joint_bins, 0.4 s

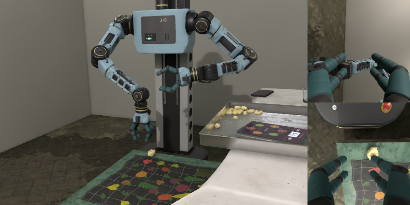R joints 58 9 -118 80 58 -57 -1, 322 -8 90, 0 0 -100, 0 100 0, 48, tips 19 -32 131, 19 32 131, -19 32 131, -19 -32 131. L joints -22 48 -3 120 121 -47 94, 383 129 397, 32 -93 -17, 3 -16 99, 51, tips 19 34 131, 19 -34 131, -19 -34 131, -19 34 131. Torso joints 541. Camera 1650 680 619, -88 -41 -23, -42 91 -3

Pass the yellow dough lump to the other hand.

120 110 131 105 131 128 123 110 128 128 128 128 128 128 128 128 128 128 128 128 127 118 137 128 143 122 124 117 128 128 128 128 128 128 128 128 128 128 128 128 128
